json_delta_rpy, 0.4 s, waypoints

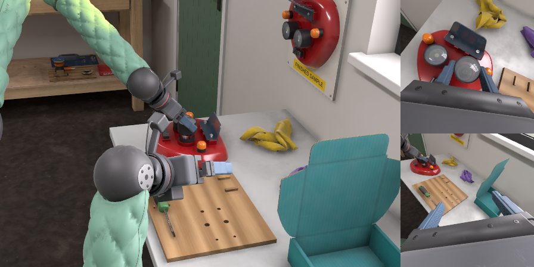R 653 8 1091, 44 79 -43, 87 -26 42, 110. L 552 609 882, 54 41 -74, 61 -79 0, 55. Camera 741 -808 1608, -9 88 -47, 99 12 4

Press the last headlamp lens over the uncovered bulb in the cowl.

{"right": {"position": {"x": 0.0, "y": -0.2, "z": 0.1}}, "left": {"position": {"x": 0.1, "y": -0.1, "z": -10.0}, "grip": 0.41}}
